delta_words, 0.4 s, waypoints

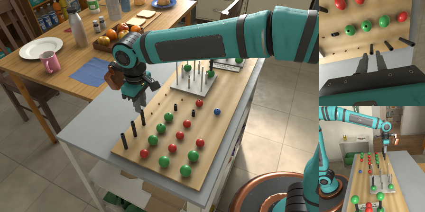R -108 581 606, 0 100 0, -48 0 -88, 23. Camera 689, -5 69 72, 100 7 0

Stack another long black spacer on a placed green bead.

R down 41 away 1
